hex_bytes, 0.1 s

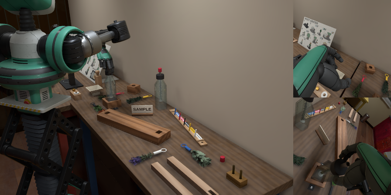R -241 508 1667, 0 100 -1, 45 -1 -89, 49, tips 15 15 124, 24 79 126, 7 78 125, -10 40 66, -22 39 59. L -440 419 1806, 71 70 -4, -16 11 -98, 32, tips 15 -14 124, 15 -79 126, 7 -43 74, -10 -40 66, -21 -39 59. Base. Camera 724, -2 38 93, 100 4 0

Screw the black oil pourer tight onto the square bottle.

8027FD7F87F37F681C93380180F8008007F48008007F1800800800800800800800800800800800800800AB6800800800800800800800800800800800800800800800800800800
